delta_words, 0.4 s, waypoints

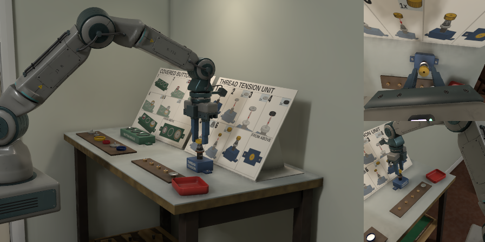R 59 369 1619, 0 100 0, 64 0 -77, 35. Camera 469, 0 19 98, 100 0 0

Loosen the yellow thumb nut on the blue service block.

R away 1 close 19
